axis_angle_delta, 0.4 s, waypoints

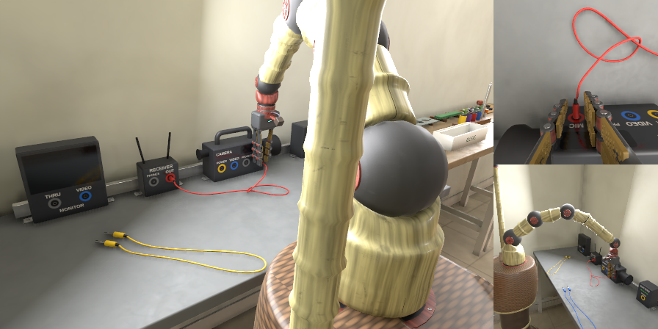R 733 -307 67, 5 0 -100, -1 100 0, 31. Base. Camera -198 391 529, 76 -52 -39, -55 -83 2

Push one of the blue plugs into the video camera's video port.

position: -7.2 0.0 4.0; rotation: 0.00 -0.01 1.00 9.8
base: 0.0 0.0 0.0
